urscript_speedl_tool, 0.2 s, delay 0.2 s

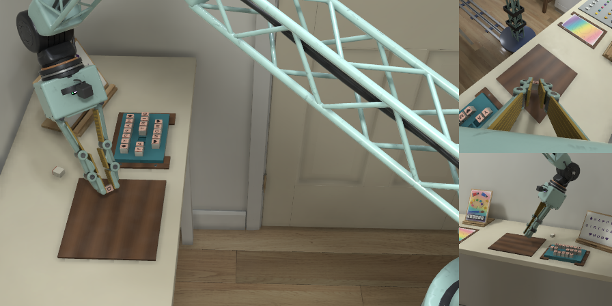R -256 969 903, 31 84 -45, -83 0 -56, 17. Base. Camera 1035, 1 70 71, 100 -1 0

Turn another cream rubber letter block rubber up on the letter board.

speedl(in_tool([0.075, -0.001, 0.070, -0.17, 0.66, 0.16]), a=5)
rq_move(241)
set_base([0.000, 0.000, 0.00])
